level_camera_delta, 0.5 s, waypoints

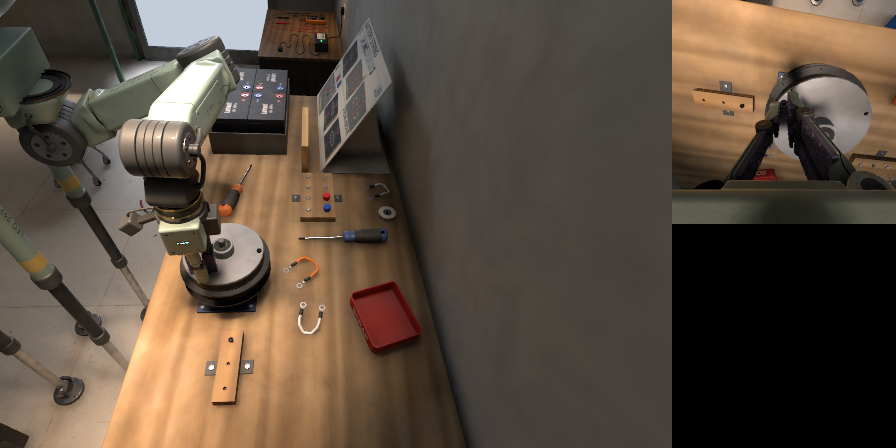R -192 518 364, 0 100 0, -20 0 98, 8. Camera 636, 5 73 68, 100 -7 0

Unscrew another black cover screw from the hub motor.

R496500504500363500498
